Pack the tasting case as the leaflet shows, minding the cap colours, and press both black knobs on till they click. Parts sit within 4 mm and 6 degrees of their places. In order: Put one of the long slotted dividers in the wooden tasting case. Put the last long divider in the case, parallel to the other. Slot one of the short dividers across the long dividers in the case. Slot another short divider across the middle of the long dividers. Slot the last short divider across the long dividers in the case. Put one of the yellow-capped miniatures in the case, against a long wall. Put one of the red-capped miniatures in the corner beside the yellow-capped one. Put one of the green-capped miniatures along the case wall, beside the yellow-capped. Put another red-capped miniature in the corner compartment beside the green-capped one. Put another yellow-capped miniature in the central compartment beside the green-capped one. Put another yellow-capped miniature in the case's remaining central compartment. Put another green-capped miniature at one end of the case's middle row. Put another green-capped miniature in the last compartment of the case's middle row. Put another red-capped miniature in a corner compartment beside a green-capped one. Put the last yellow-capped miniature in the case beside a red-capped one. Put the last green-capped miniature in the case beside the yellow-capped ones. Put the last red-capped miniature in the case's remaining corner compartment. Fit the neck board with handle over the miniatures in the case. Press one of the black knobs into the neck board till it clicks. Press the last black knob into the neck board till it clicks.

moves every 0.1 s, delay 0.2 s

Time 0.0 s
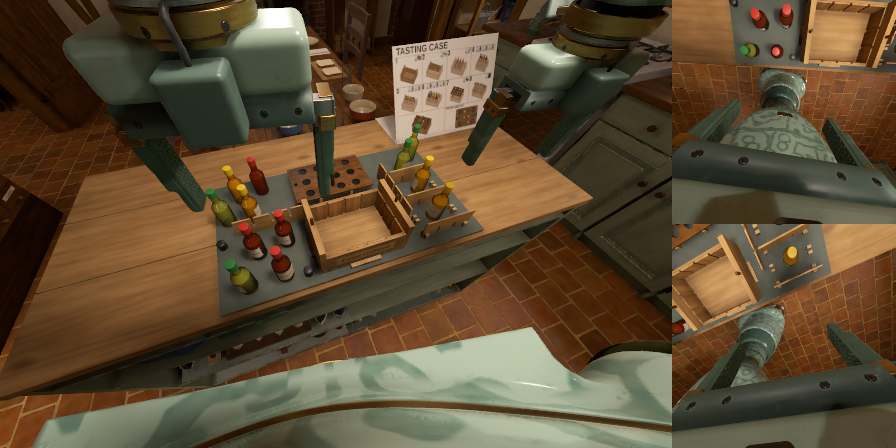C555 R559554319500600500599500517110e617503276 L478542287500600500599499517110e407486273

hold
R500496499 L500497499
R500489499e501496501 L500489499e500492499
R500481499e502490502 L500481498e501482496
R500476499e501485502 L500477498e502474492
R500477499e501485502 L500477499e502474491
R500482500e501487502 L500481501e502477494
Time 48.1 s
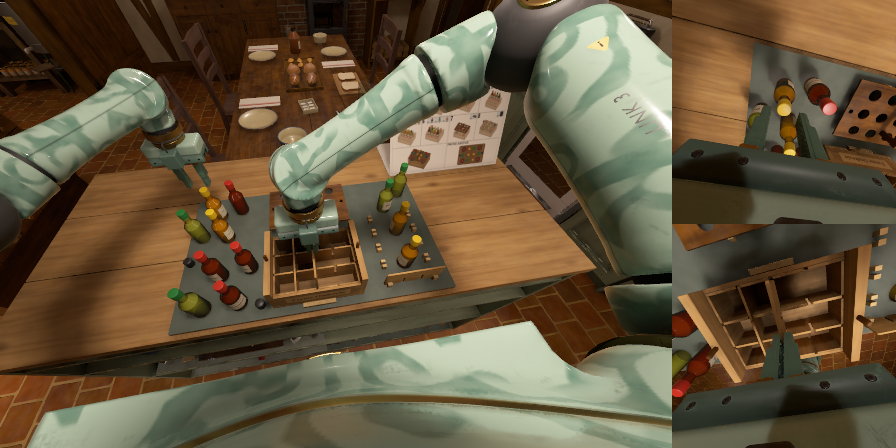C555 R483611312501600499599499517003e544519317 L407605355500600500599500517034e390551284

R499498501503500501500
hold
hold
hold
R501501499
R501503499
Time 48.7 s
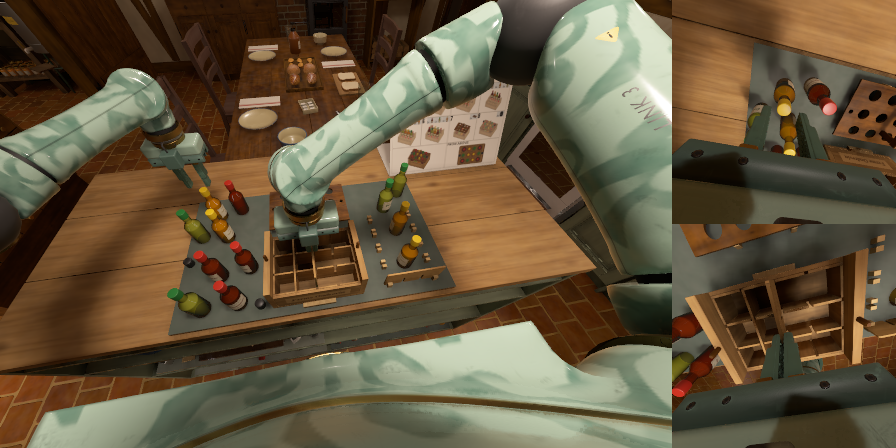C555 R483611312500600502599499517003e543517317 L407605355500600500599500517034e390551284

R501504500
R500504500
R500505500
R500506500
hold
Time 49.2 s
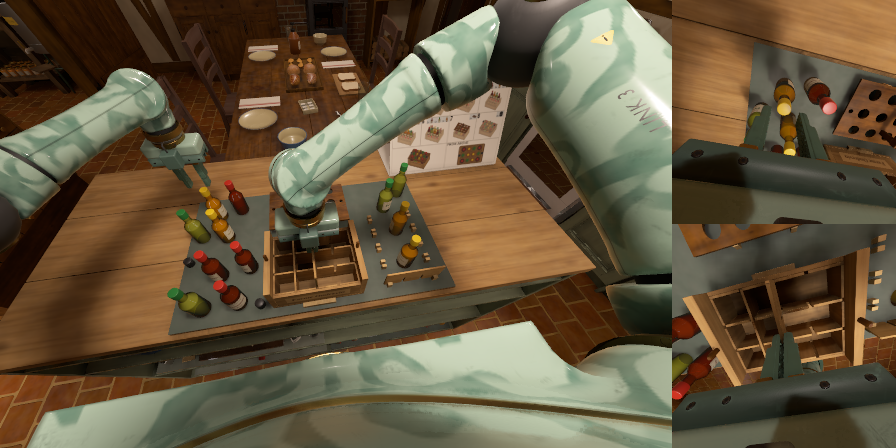C555 R483612313500600504599499516003e543518317 L406605355500600500599500517034e390551285

hold
hold
R501498500
R501494500
R500493500
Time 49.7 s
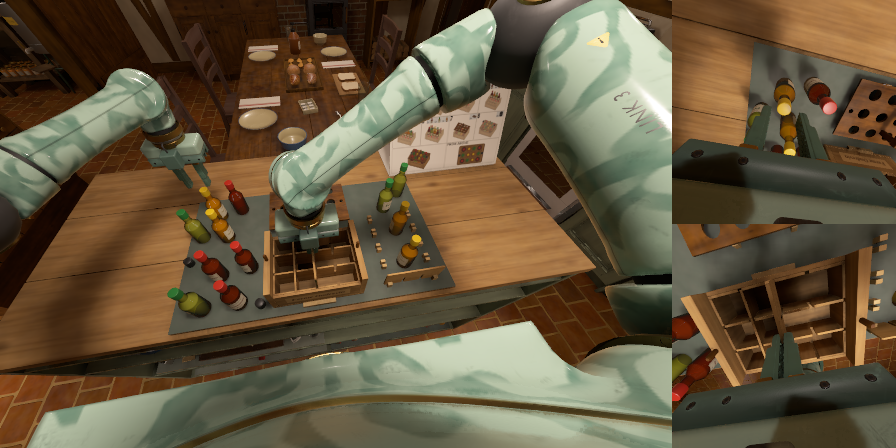C555 R483612312500600502599499517003e543518317 L407605355500600500599500517034e391551284

R500496499
hold
hold
R500500500499500500500
R500501499497500500500
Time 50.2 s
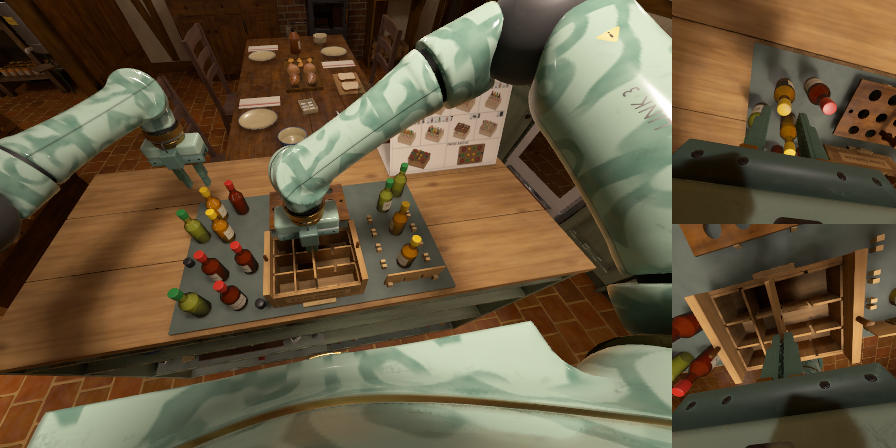C555 R483611312500600502599499517003e544517317 L407605355500600500599500517034e390551284

R500501499
R500502500
R499503500
R500504499
R500504499
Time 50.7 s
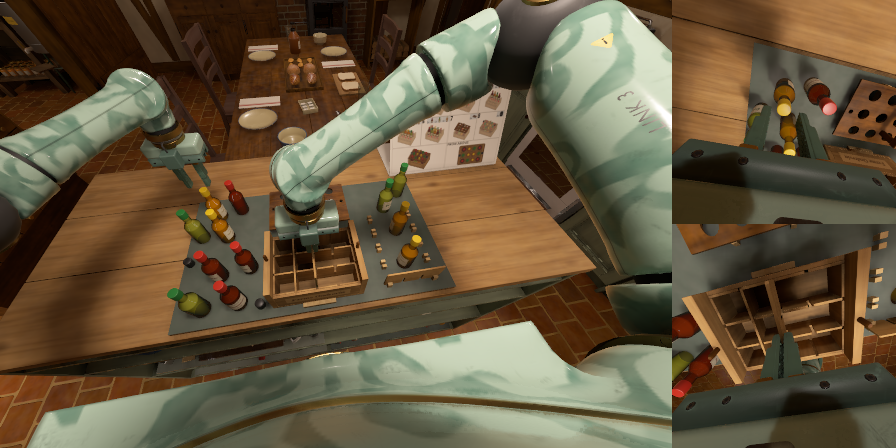C555 R483612312500600500599500517003e544519317 L407605355500600500599500517034e390551284

R501504499
hold
R500500500
hold
hold
R500504499
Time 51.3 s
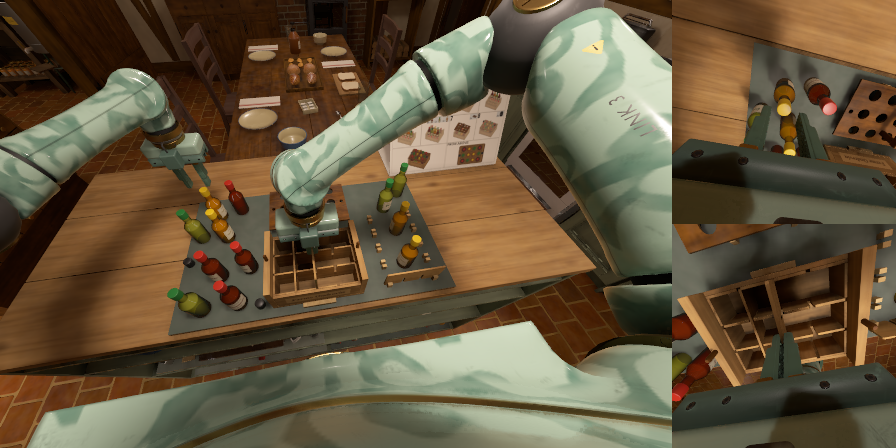C555 R483613312500600500599500517003e543520318 L407605355500600500599500517034e390551284

R500510499
R500519500
R500525499
R500524499
R500519499
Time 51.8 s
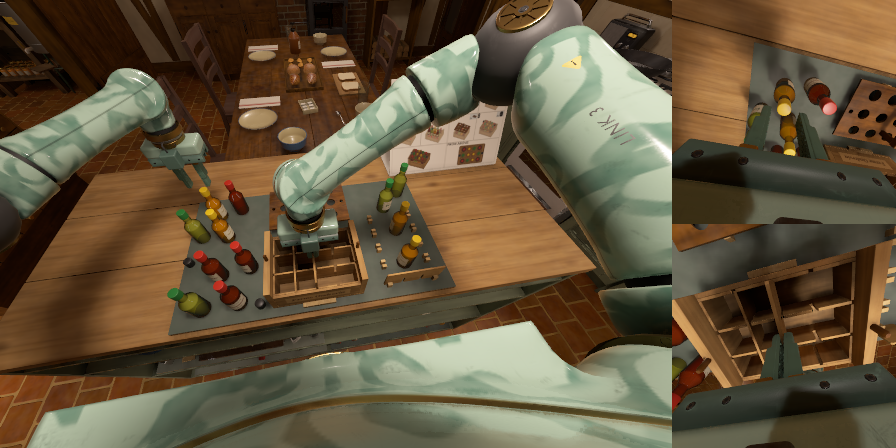C555 R483621312501600500599499517003e542525318 L407605355500600500599500517034e390551284

R500514499
R500508500
R500503500
hold
hold
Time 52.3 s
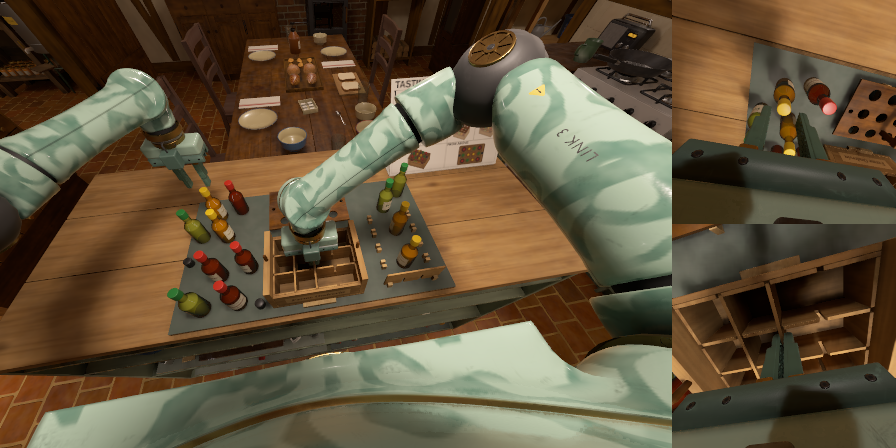C555 R483628312501600500599499517003e540530319 L406605355500600500599500517034e390551284

R500500500500500500500
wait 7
R500500500500500500515
hold
hold
hold
R500497499
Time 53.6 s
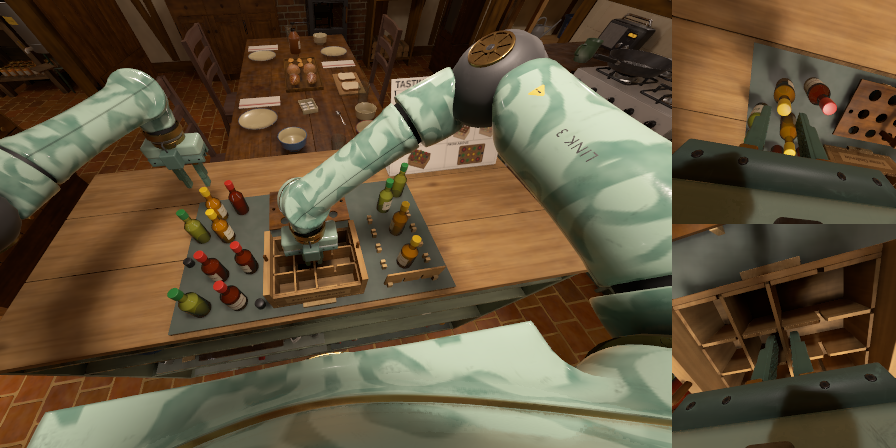C555 R483628312501600500599499517018e540530319 L407605355500600500599500517034e390551284

R501489499
R502479499500498500500
R505469499500492500500
R510465499500486500500
R517469498500482500500
R522476497500481500500
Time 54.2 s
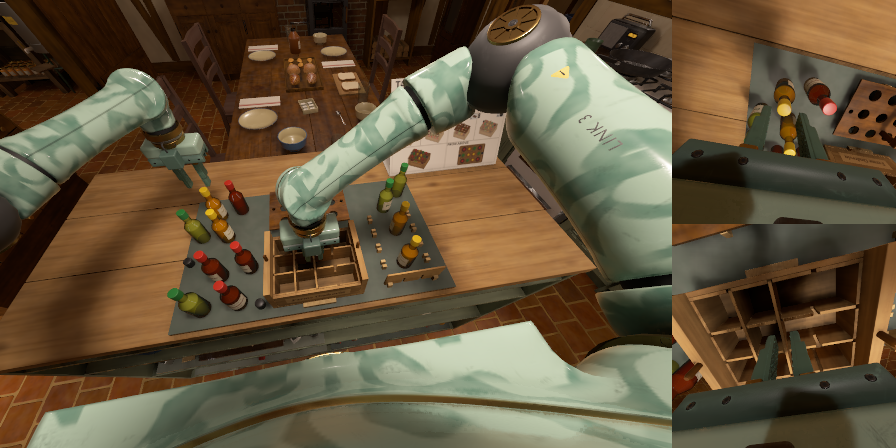C555 R484617312500600500597499525018e545521318 L407605355500600500599500517034e391551284

R525482497500481500500
R527488497500481499500
R528494497500481499500
R528498496499481500500
R528500496499481500500
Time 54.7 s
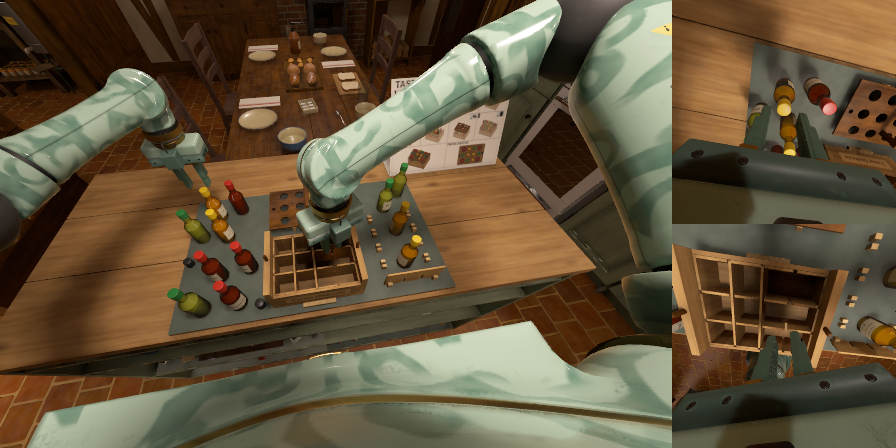C555 R497607311500600501582499557018e561517318 L407605355500600500599500517034e390551284

R528500497500481499500
R527500497501481499500
R526500497500481500500
R527500496500481500500
R527501496500481500500
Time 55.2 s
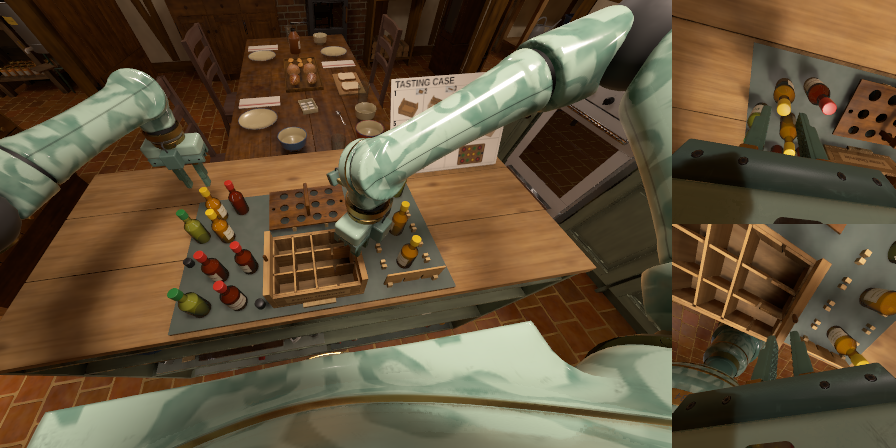C555 R512607309501600501557499582018e577519315 L407605355500600500599500517034e390551284

R527502497500481500500
R527503497500482500500
R527504496501482500500
R528505497501481500500
R529507497500481499500
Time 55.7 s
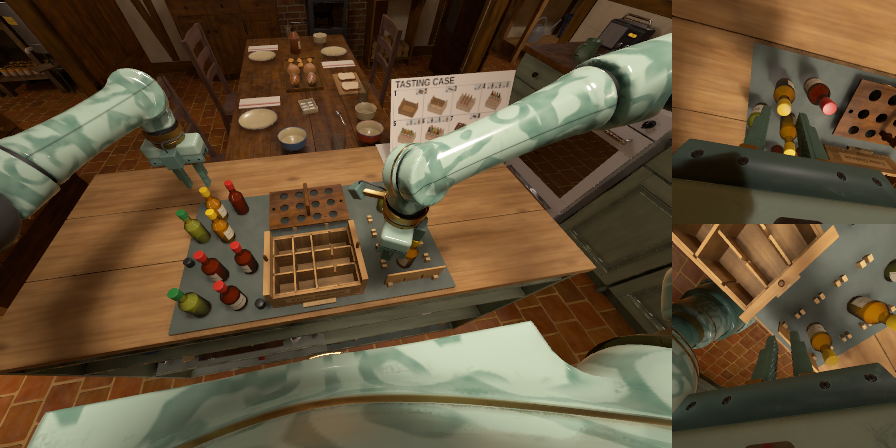C555 R526608308500600501525499597018e593523309 L407605355500600500599500517034e390551284

R529511496500481499500
R527515496501482500500
R522517497501485500500e525524482
R514517498500490500500
R506513499500495500500
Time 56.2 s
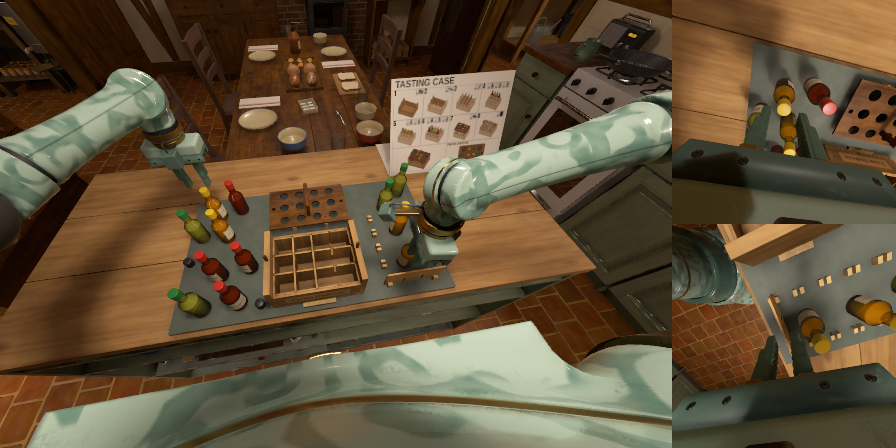C555 R543615306500600501487499599018e609532300 L407605355500600500599500517034e390551284

R502507500
hold
R500499500
hold
hold
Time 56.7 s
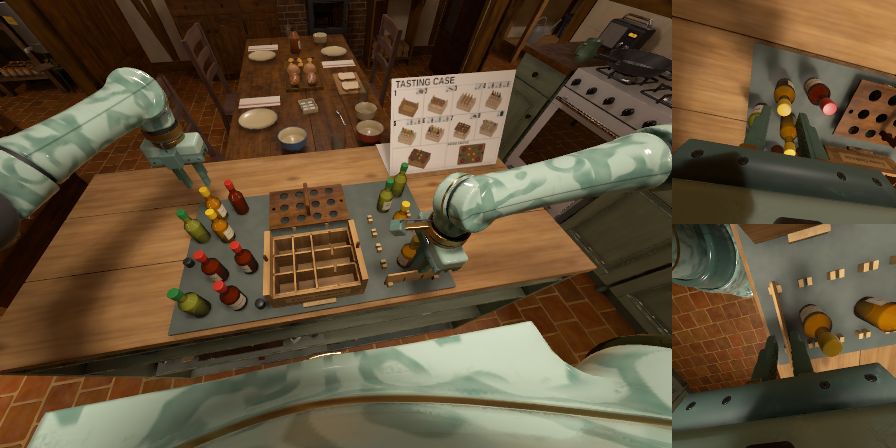C555 R544619306500600501483499599018e610535298 L406605355500600500599500517034e390551284

hold
R499500500
hold
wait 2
R501506499
R502513498499500500500
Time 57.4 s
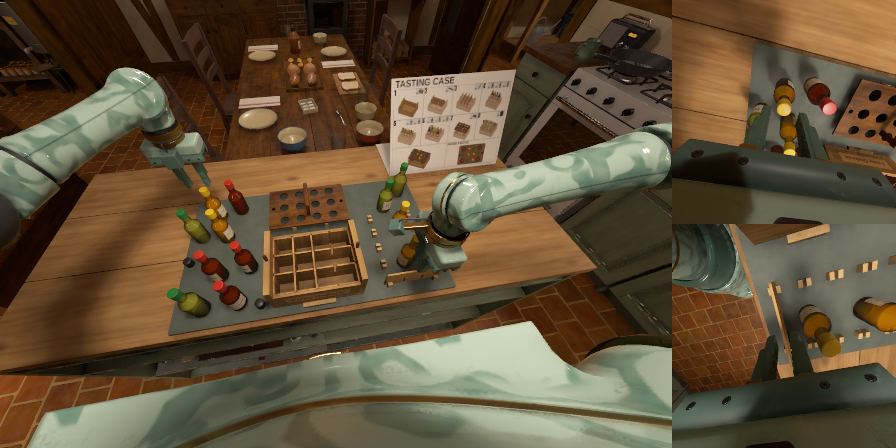C555 R544619306500600501483499599018e610535299 L407605355500600500599500517034e390551284

R502519498
R501521499
R500517499
R500510500
R500504500
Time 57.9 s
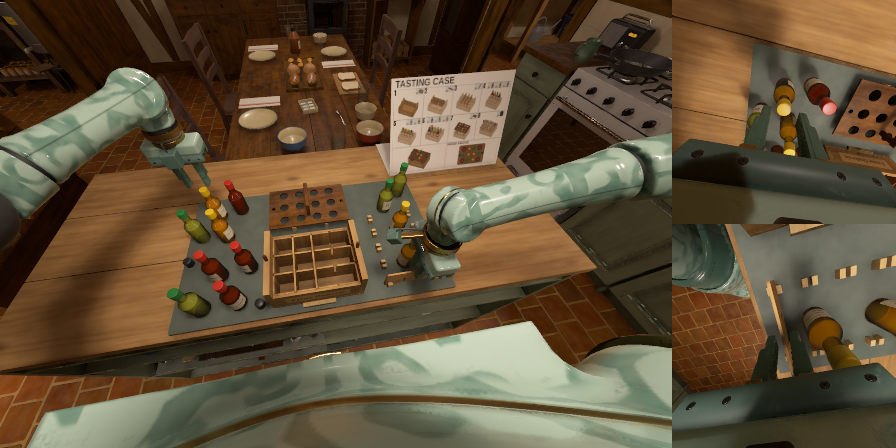C555 R545628305500600500483500599018e609540300 L407605355500600500599500517034e390551284

hold
hold
R500499499500500501482
hold
R500500500
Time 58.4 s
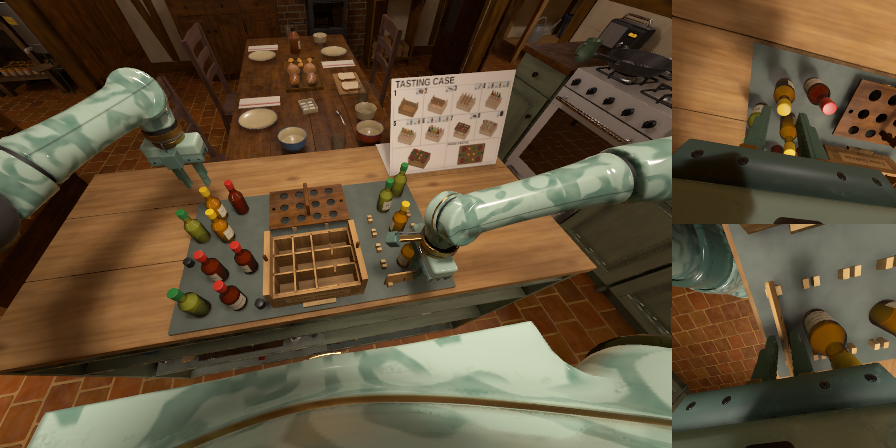C555 R545629305500600500483500599003e609541300 L407605355500600500599500517034e390551284

hold
hold
R500500500500500500500
hold
hold
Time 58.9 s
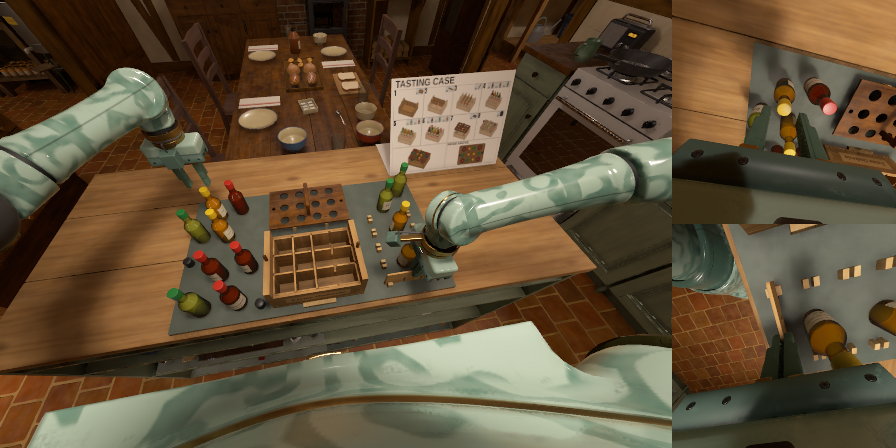C555 R545629305500600500483500599003e609541300 L407605355500600500599500517034e390551284

R500490499
R500478499500501500500
R499468500500507500500
R496462501499514499500
R492463501499518499500
R488468502500519499500
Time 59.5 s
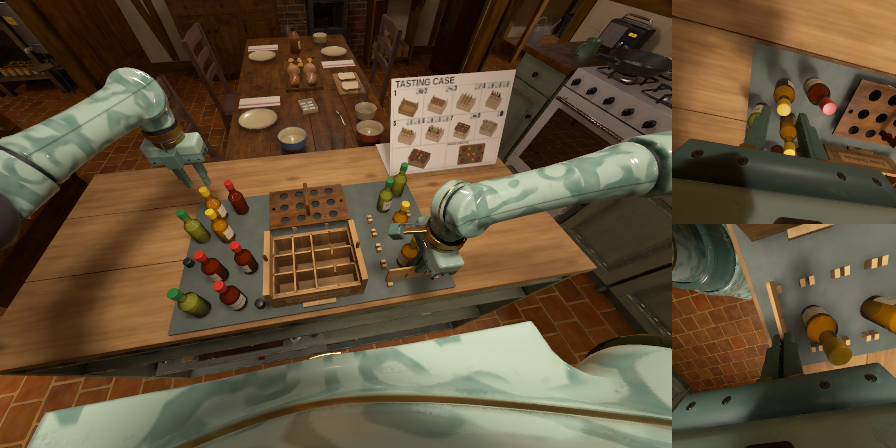C555 R544619305499600500490499600003e610534298 L407605355500600500599500517034e390551284

R485471502500519500500
R483474502500519500500
R481478503499519500500
R480481504499518500500
R478484504500518500500
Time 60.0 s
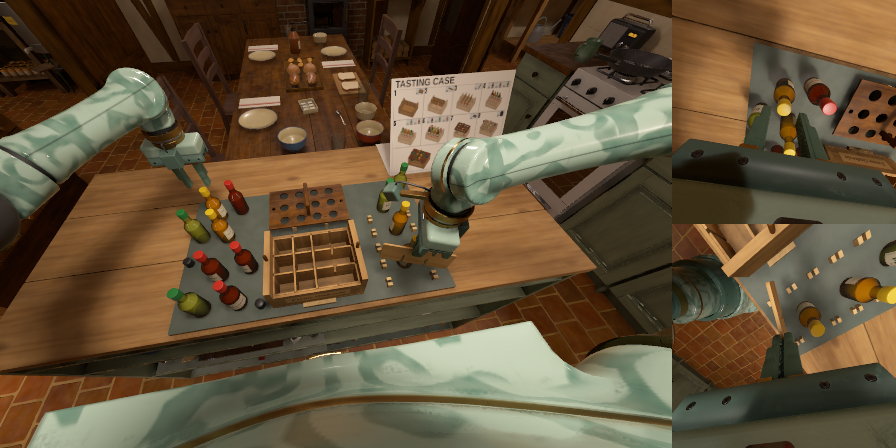C555 R537602307500600501526499597003e604523302 L407605355500600500599500517034e390551284

R476487504500519500500
R474490504500519500500
R473493504500519500500
R473497504500519500500
R473499505500519500500
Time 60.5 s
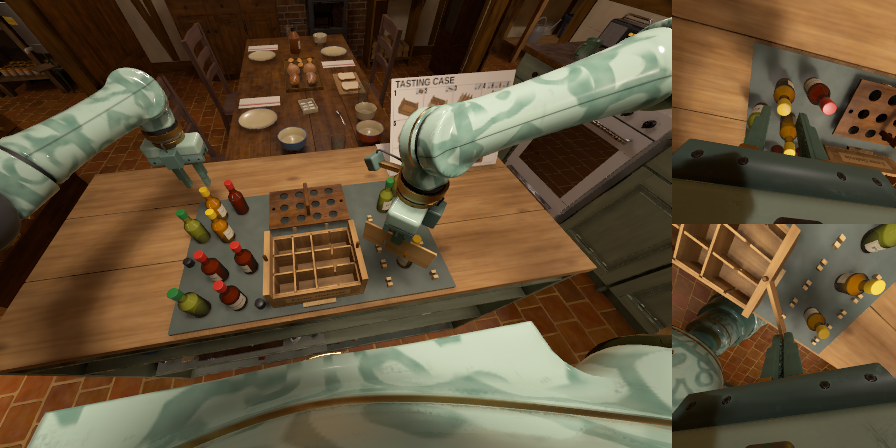C555 R524595309500600501558499581003e589514309 L407605355500600500599500517034e390551284

R473499505501519501500
R472499504501518501500
R472501504500518500500
R472505505500519500500
R473512505500519501500
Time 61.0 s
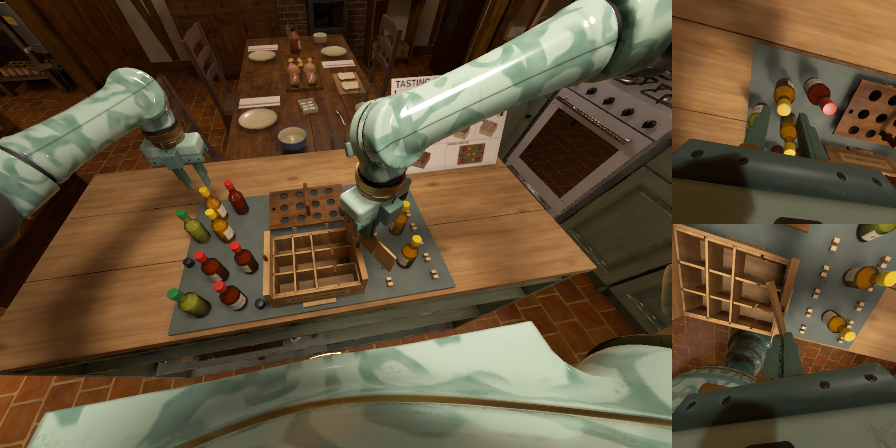C555 R507595312501600501585499553003e572510314 L407605355500600500599500517034e390551284

R475518504500519501500
R481525502500518500500
R488527501501515500500
R494523500501510501500
R498516500500505501500
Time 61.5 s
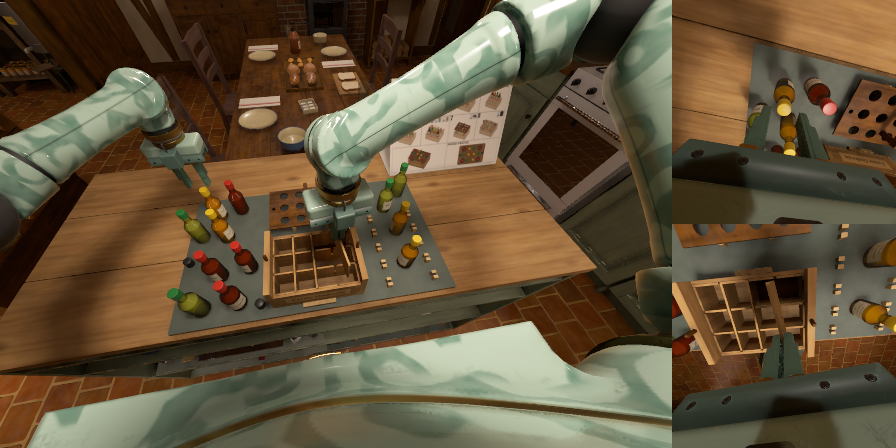C555 R496604314501600501597499524003e557514317 L407605355500600500599500517034e390551284

R500509499500502500500
hold
hold
R501499500
hold
